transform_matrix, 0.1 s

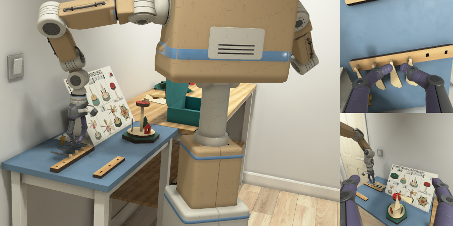R 400 -111 1253, 12 99 -7, 99 -12 -2, 126, tips 0 -74 146, 0 74 147. L 214 453 880, 0 0 -100, -72 70 0, 12, tips 0 15 146, 0 -14 146. Base. Camera -1459 659 1467, 91 -31 -27, -30 -95 7
right matrix: 0.029 0.992 0.119 0.400 0.068 -0.121 0.990 -0.111 0.997 -0.021 -0.071 1.253; gripper: 0.126; thumb: 0.000 -0.074 0.146; index: 0.000 0.074 0.147
left matrix: -0.696 -0.718 0.003 0.214 -0.718 0.696 0.001 0.453 -0.003 -0.001 -1.000 0.880; gripper: 0.012; thumb: 0.000 0.015 0.146; index: 0.000 -0.014 0.146
base: 0.000 0.000 0.000

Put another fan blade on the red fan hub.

right matrix: 0.028 0.992 0.119 0.400 0.068 -0.121 0.990 -0.111 0.997 -0.020 -0.071 1.253
left matrix: -0.622 -0.783 0.002 0.196 -0.783 0.622 0.000 0.476 -0.001 -0.002 -1.000 0.860; index: 0.000 -0.013 0.146
